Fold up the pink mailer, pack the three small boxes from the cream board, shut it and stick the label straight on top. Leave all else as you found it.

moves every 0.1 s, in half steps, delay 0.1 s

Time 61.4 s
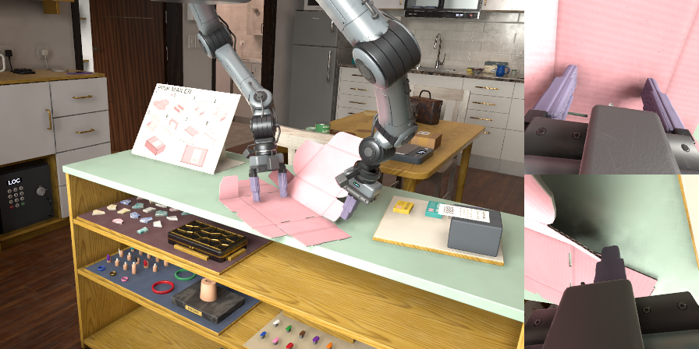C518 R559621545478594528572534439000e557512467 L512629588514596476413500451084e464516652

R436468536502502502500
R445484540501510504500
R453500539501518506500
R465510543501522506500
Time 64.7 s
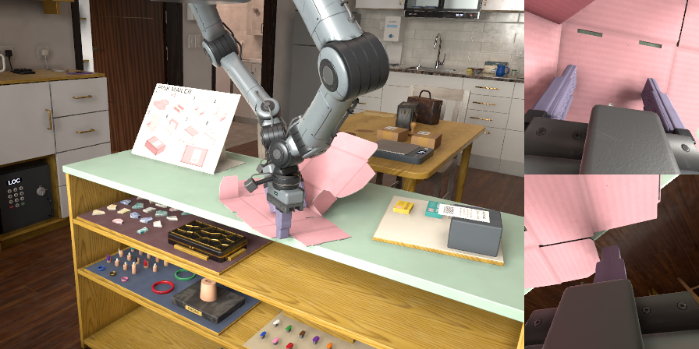C518 R518629520500600500546500411000e538519453 L525628565523587456411500454085e469523641

R494504511
R494500509
R496498510
R496488510
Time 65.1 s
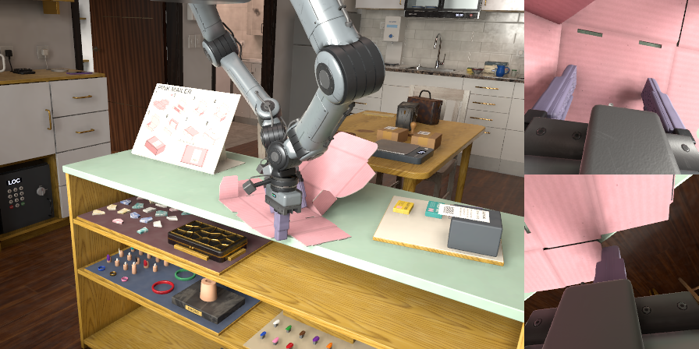C518 R518631521500600500546499411000e538521455 L525628565523587456411500454085e469522641

R494478511504500503500 L499520504
R494470515515500508500
R491464519528500515500
R488462522536500518500
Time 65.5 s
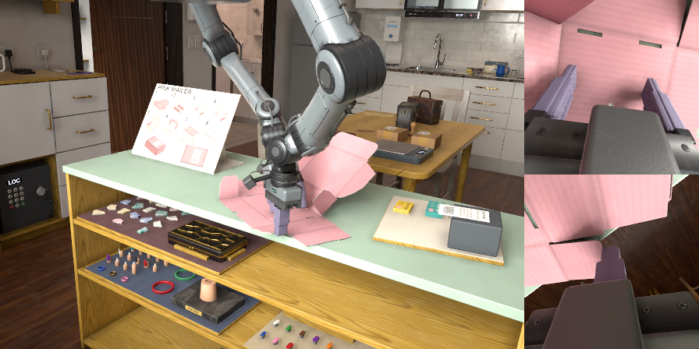C518 R517626522497600505546506411000e539517450 L525628565523587456411500454085e469522641

R485462530536500518500
R482466536536500518500e510474473
R485474534534500517500
R508492489522500512500
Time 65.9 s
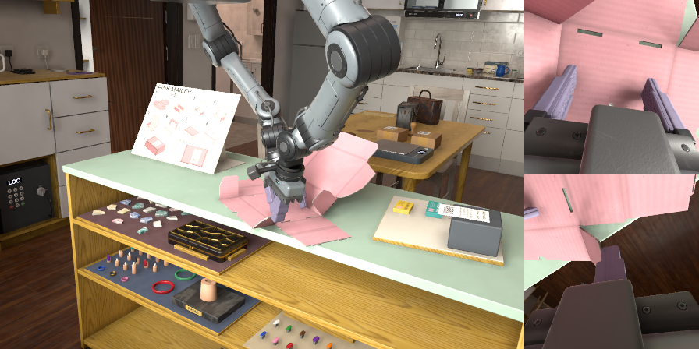C518 R514619528484594530543534417000e541511443 L525628565523587456411500454085e469523641

R529512446511500506500
R529546444
R515568468
R498550500
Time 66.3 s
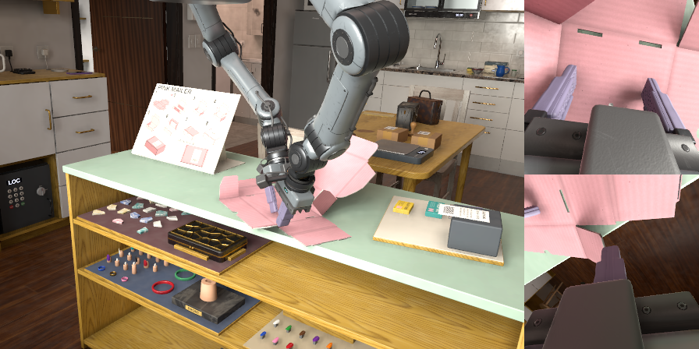C518 R519625520480590538542543420000e540509441 L525628565523587456411500454085e469523641

R489518517
R485494528
R483480534
R479466541500500500500
